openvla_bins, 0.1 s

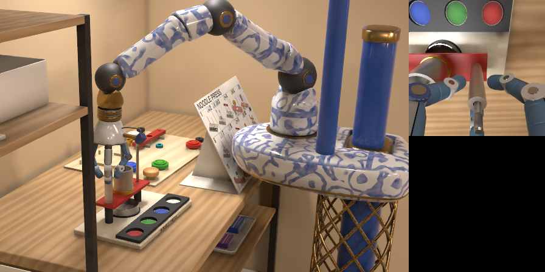R -244 99 1526, -7 95 31, -80 13 -58, 33, tips 0 -24 147, 21 12 146, -21 12 146. Base. Camera 725, 3 -95 -31

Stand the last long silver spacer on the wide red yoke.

128 117 124 128 128 128 59 128 128 128 128 128 128 128 128 128 128 128 128
